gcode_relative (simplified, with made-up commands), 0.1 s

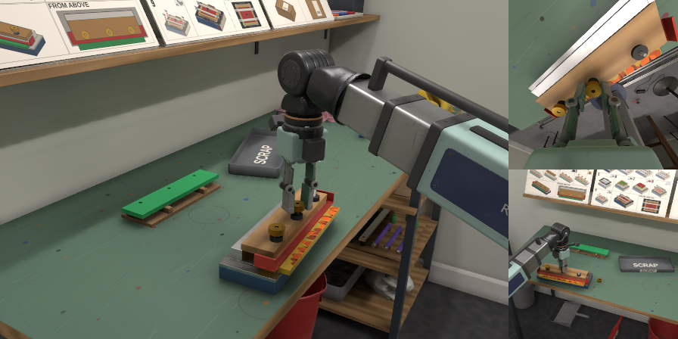R 574 -174 98, 0 0 -100, -52 -85 0, 25. Base. Camera 235 565 469, 47 -81 -36, -86 -51 3

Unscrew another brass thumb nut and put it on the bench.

G91 G1 X0.9 Y0.3 Z6.0 A0.0 B0.0 C-0.9 S20.5
